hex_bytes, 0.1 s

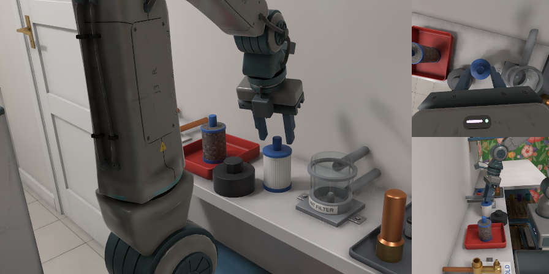R 117 334 810, 16 94 29, 87 0 -50, 45. Camera 449, -2 38 93, 100 6 0

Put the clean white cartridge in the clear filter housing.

7FF7FB834800800800981
